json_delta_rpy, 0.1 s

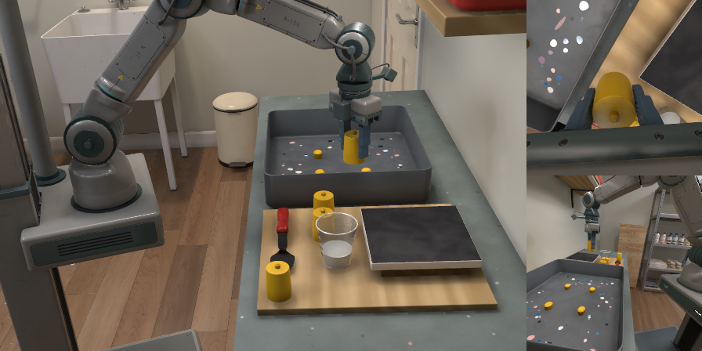R 582 -247 171, 0 0 -100, 31 -95 0, 44. Base. Camera 96 -1356 734, 22 86 -46, 96 -28 -6

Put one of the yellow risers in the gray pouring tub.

{"arm": {"position": {"x": 10.5, "y": 20.8, "z": -0.4}, "grip": 0.31}}
